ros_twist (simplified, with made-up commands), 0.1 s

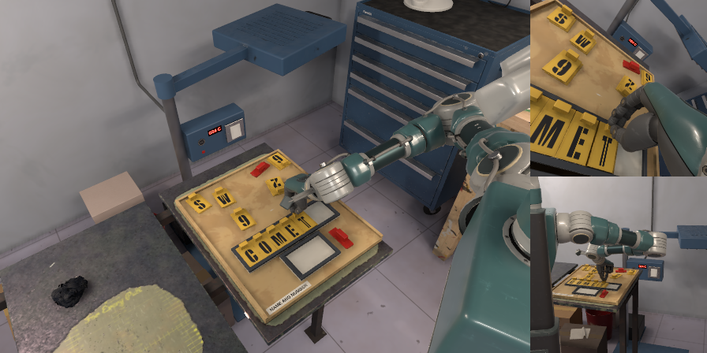R 457 -277 55, 4 -4 -100, 85 -52 6, 0, tips 14 41 122, 23 50 124, 7 55 124, -10 43 56, -22 42 51. Camera 172 328 808, 38 -62 -69, -87 -50 -4

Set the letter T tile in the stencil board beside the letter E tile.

twist: {linear: {x: 0.000, y: 0.000, z: 0.000}, angular: {x: 0.00, y: 0.00, z: 0.00}}
gripper: {position: 0.000}
thumb: {thumb_x: -0.004, thumb_y: -0.029, thumb_z: 0.008}
index: {index_x: 0.004, index_y: 0.027, index_z: 0.007}
middle: {middle_x: -0.002, middle_y: 0.025, middle_z: 0.005}
ring: {ring_x: 0.004, ring_y: 0.000, ring_z: 0.014}
little: {little_x: 0.000, little_y: 0.000, little_z: 0.000}
